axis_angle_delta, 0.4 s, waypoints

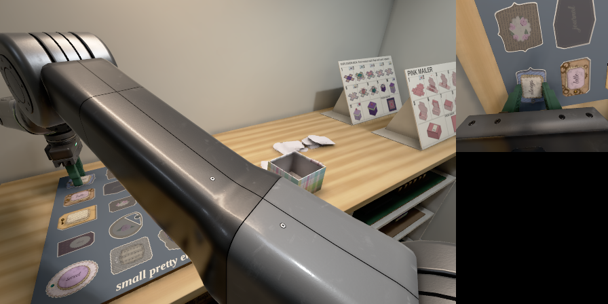R 771 280 22, -1 0 -100, -99 12 1, 38. Base. Camera 89 141 403, 77 -41 -49, -48 -88 -1

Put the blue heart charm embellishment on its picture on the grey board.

position: 0.0 0.0 0.0; rotation: 0.25 0.12 0.96 0.1; gripper: 5.3
